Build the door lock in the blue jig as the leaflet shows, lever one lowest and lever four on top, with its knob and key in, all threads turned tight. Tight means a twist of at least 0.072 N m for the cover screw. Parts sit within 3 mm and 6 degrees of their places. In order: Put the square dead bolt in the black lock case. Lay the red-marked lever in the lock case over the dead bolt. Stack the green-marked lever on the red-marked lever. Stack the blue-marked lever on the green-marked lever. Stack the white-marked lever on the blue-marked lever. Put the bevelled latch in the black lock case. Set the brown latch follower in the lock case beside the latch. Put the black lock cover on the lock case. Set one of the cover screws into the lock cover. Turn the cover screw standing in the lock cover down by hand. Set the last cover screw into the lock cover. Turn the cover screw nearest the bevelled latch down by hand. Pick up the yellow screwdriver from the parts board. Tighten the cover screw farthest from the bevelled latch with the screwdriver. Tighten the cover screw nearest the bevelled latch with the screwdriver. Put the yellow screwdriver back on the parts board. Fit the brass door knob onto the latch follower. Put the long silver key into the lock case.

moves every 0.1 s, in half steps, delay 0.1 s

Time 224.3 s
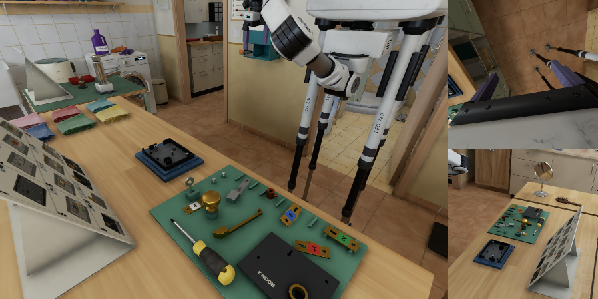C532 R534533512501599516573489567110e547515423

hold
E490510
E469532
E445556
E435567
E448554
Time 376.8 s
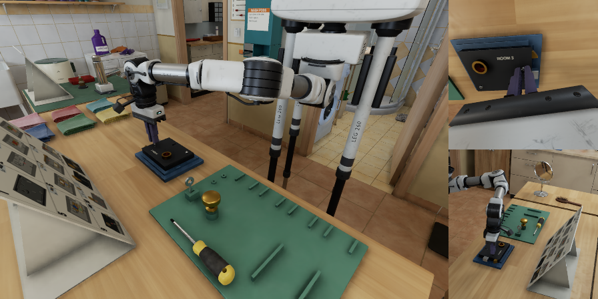C532 R440595418500600500420500559008e520533377

R500510500
R500512500
R500512500
R500510500
hold
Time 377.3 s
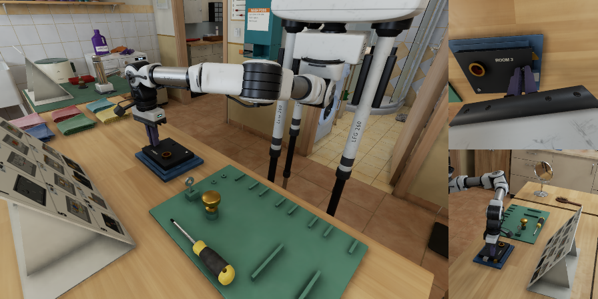C532 R440598418501600500420501559008e520534377

R499504499500500503500
R500500500500500500500
R500500500500500500500
hold
hold
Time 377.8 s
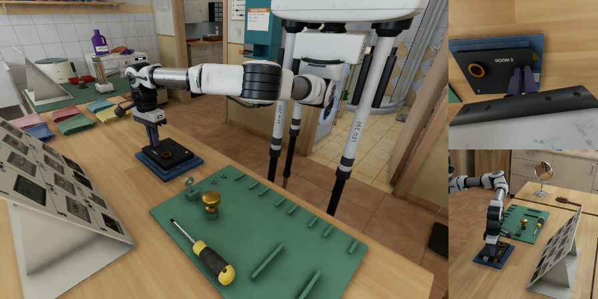C532 R440598418500600500420500559008e520534377

hold
hold
R499500499500546500500
R499500499501590501500
R499500499501612501500
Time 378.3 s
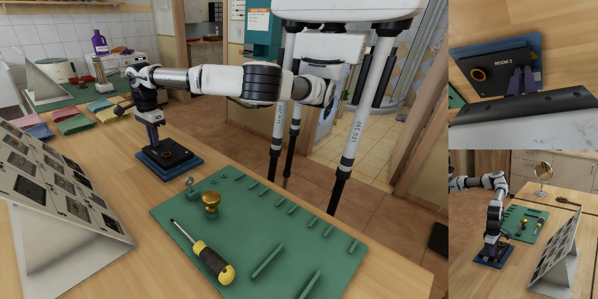C532 R440598418500600500442500581008e520535376

R499500499501614501500
R499500499500614500500
R499500499500614500500
R499500499501614501500
R499500499501614501500
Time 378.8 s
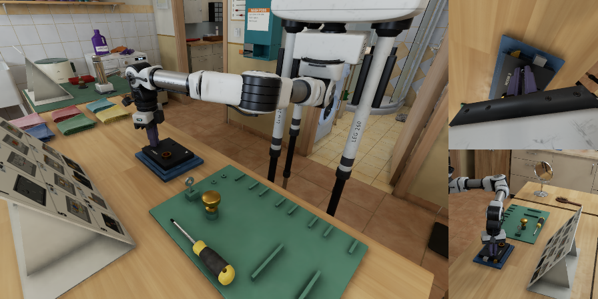C532 R440598418500600500540500592008e520540375

R499500499501614501500
R499500499500614500500
R499500499500614500500
R499500499500614500500
R499500499500614500500
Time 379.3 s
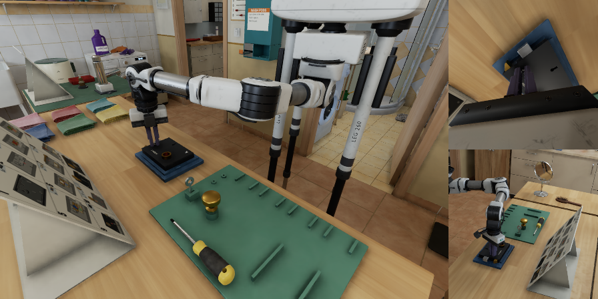C532 R440598418500600500599500513008e519543375

R499500499500614500500
R499500499500614500500
R499500499500614500500
R499500499500614500500
R499500499500614500500
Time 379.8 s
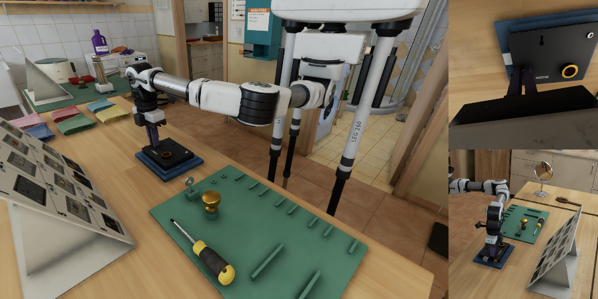C532 R440598418500600500562500422008e519546375

R499500499500614500500
R499500499500606500500
R500500497500568500500
R500500497500528500500
hold
